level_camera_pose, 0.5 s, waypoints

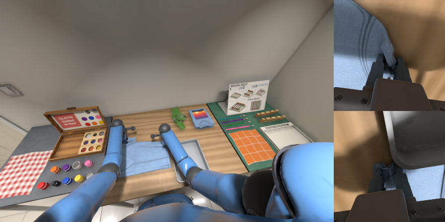R -14 831 401, 0 100 0, 19 0 -98, 23. L -333 830 436, -1 100 0, -18 0 98, 23. Base. Camera 845, 0 74 68, 100 0 0
R496708350500600500519500402023 L417708359499600500482500598023 B500500500

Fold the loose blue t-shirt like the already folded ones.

R496708350500600501519501402017 L417709359500600500481500598017
